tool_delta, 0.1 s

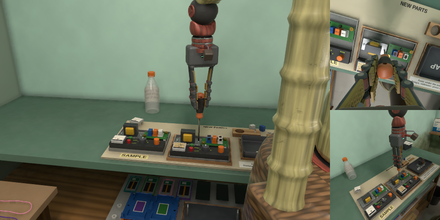R 112 320 874, 1 100 0, 99 -1 14, 26. Base. Camera 1375, 0 37 93, 100 1 0

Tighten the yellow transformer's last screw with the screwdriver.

R500499504500500558491 B500500500
